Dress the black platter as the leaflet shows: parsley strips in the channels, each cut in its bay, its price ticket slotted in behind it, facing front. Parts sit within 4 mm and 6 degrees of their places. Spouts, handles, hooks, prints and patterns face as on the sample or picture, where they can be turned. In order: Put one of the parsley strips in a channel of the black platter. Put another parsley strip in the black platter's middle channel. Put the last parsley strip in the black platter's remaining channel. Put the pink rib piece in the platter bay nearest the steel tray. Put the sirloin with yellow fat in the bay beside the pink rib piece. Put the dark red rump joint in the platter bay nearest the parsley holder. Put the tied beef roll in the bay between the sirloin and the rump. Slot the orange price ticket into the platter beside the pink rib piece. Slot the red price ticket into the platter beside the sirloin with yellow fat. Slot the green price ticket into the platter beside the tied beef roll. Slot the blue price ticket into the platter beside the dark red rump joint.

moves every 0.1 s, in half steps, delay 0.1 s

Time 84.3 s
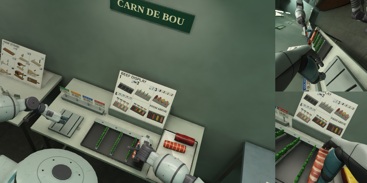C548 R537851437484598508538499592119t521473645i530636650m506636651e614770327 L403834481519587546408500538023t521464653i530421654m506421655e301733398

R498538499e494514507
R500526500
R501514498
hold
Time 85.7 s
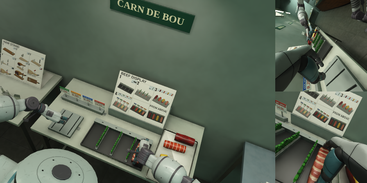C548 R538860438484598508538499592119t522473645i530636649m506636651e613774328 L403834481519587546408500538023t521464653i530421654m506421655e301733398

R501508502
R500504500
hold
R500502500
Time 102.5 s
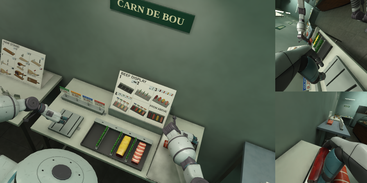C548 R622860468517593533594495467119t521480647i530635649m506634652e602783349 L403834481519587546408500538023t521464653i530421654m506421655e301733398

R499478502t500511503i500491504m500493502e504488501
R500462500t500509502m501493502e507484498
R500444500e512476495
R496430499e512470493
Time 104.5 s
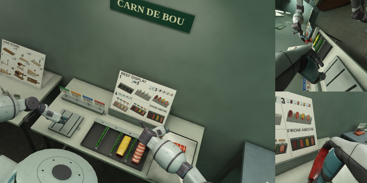C548 R557838462490593536591494541119t521484649i530634651m506632653e607775342 L403834481519587546408500538023t521464653i530421654m506421655e301733398

R391498504499472502500t499504500i499491502e480508536
R391498506499474502500e476508543
R392498508500476500500e473508547
R392496508502476501500e469508547
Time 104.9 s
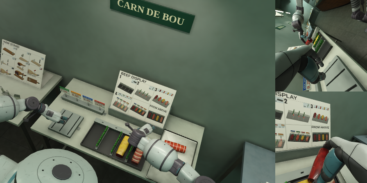C548 R534838463483593532581495558119t521482648i529632651m505631653e602776351 L403834481519587546408500538023t521464653i530421654m506421655e301733398

R390496508499476502500e466508549
R391500506499476502500e464508550
R392498508500476500500e461508552
R392498508500476500500e459506553
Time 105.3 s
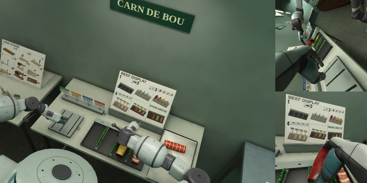C548 R510838465477593529570495571119t521482648i529632651m505631653e595778362 L403834481519587546408500538023t521464653i530421654m506421655e301733398

R392498508499476502500e457506553
R390496508499476502500e455506552
R390496508502476501500e451504553
R394498509502476501500e449504551
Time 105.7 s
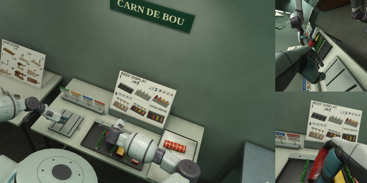C548 R487838467472593524556495582119t521482648i529632651m505631653e585779374 L403834481519587546408500538023t521464653i530421654m506421655e301733398

R402504509500478500500e451506545
R414510506499480502500e455510538
R431518504499484502500e461514529
R448528502500488500500e468518518
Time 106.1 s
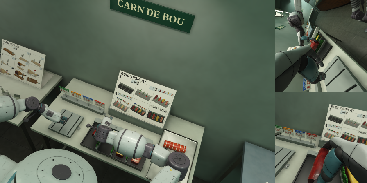C548 R467840469469593520543495590119t521482648i529632651m505631653e575781383 L403834481519587546408500538023t521464653i530421654m506421655e301733398

R466536503502492501500e477522508
R481544501e485526500
R494548498499498502500e493528496
R498540499t500507502i500494502m501494502e495524495
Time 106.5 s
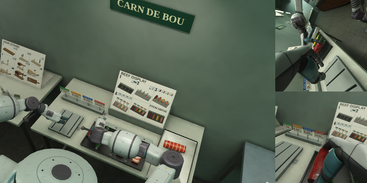C548 R460849469468593518538495592119t521482648i529632651m505631653e571787384 L403834481519587546408500538023t521464653i530421654m506421655e301733398

R502528501e497516495
R501518498e497510497
hold
hold
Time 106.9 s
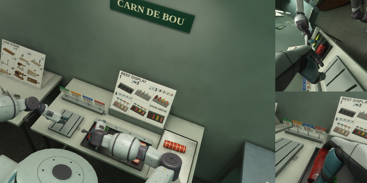C548 R460854469467593518538495592119t521483649i530633650m506632654e570789383 L403834481519587546408500538023t521464653i530421654m506421655e301733398

hold
R502500501
R502502501
R502504499
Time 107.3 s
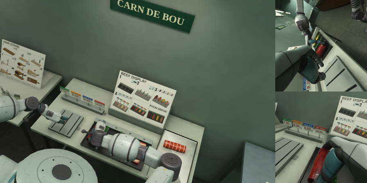C548 R460855470467593518538495592119t521483649i530633650m506632654e570789383 L403834481519587546408500538023t521464653i530421654m506421655e301733398

R502506499
R501510498
R500510500
R500508500
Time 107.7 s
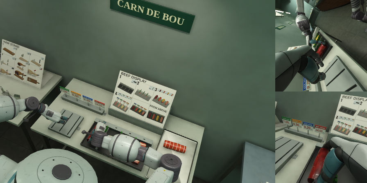C548 R460857469467593518538495592119t521483649i530633650m506632654e570791382 L403834481519587546408500538023t521464653i530421654m506421655e301733398

R500504500
hold
hold
hold
R500504500t499503500i500496501m500496500 L512500495
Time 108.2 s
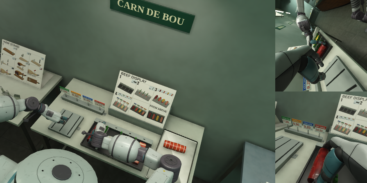C548 R461858469467593519538495592119t522483649i530633650m506632654e570791382 L403834481519587546408500538023t521464653i530421654m506421655e301733398

R500504500500500500500t499500500i499500500m499500500 L527500484
Rt500499500i500501500m500501500 L551502470
Rt500499500i500501500m500501500 L571502461502500499500
R502502501500500500500t500500499i500500499m500500499 L578502455e496550507
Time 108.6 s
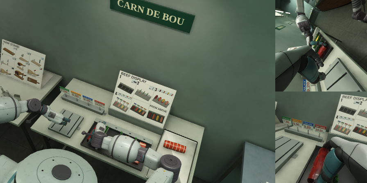C548 R460858469467593519538495592119t522481649i530636650m506634653e570792382 L410834477519587546408500538023t521464653i530421654m506421655e301736400

Rt500500499i500500499m500500499 L576502454e493592496
Rt498496497i500504496m500505496 L576502456e490642483
Rt498490494i500510493m500511492 L578502457502500499500e502658484
R498494501t499490494i500512492m500513491 L580500457e513648489
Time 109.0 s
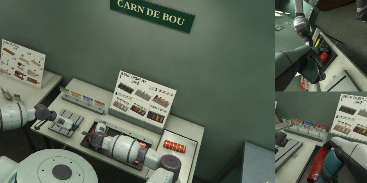C548 R461858469467593519538495592119t522478646i530639647m506637650e570792382 L426835467520586547408500538023t521464653i530421654m506421655e301761397

R500488500t501494496i500507496m500507495 L588502451502500499500
R502476501t501499499i500501500m500502499e505482505 L593502448
R502456501i500498502e508470508 L593500446
R506444500501500498500i500498502e511464507 L593502446502502499500
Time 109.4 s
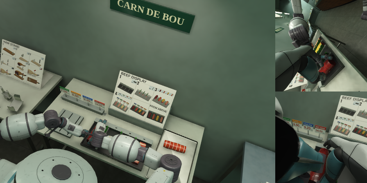C548 R461854469467593519538494592119t522470642i530647642m506647644e571788383 L444835457520585549407500538023t521464653i530421654m506421655e309788399

R520446495499498496500e521462499 L591502446
R532452488498498493500e526460495 L594506444m499488504
R555464482495502488500t507495499e534458488 L594510451500500500500i500495502m499487505
R576474481493504486500t509493498e543456480 L589512454500500500500m499479510
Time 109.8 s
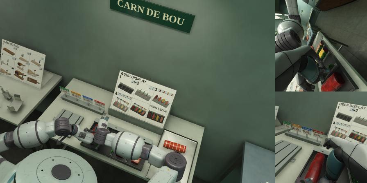C548 R468845468469593519535493593119t515476644i530646643m506646644e579781379 L463834445521584550408501538015t521464653i530421654m506436646e324809403

R591484479490504485500t509491496e549454472 L573510466m499477510
R601494478490502483500t502496498e552458462 L553506471t500499500m500495502
R605496479492500483500t500499499e554460454 L532502480m500504499
R605498479492500483500t498500500e552462452 L518502486
